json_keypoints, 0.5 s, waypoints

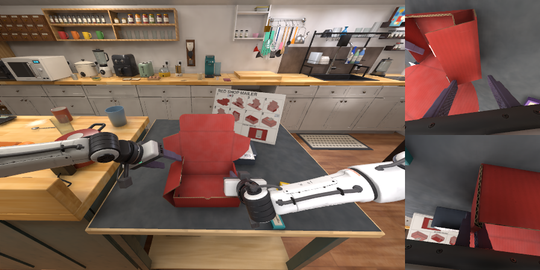R 542 -136 50, 82 0 -58, 0 100 0, 9. L 554 133 112, 53 -43 -74, 1 87 -50, 76. Base. Head 0 34. Camera 157 0 517, 83 0 -56, 0 -100 0
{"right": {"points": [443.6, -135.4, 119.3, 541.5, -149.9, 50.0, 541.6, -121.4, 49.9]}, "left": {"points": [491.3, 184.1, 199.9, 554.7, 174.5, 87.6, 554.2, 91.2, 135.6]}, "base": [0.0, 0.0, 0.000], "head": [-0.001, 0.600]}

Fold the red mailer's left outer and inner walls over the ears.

{"right": {"points": [444.1, -135.8, 116.9, 540.9, -146.2, 46.1, 541.0, -126.2, 46.0]}, "left": {"points": [478.0, 144.8, 173.9, 552.0, 138.9, 68.1, 551.5, 55.6, 116.0]}}
